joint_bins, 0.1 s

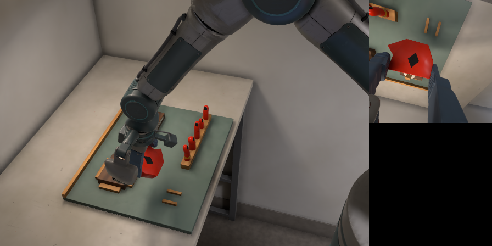R joints -5 46 98 -4 24 3, 651 48 126, 20 -1 -98, -11 99 -4, 81. Torso joints 294. Camera 213 618 902, 35 -66 -66, -90 -44 -3

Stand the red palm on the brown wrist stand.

130 126 138 123 97 131 179 128
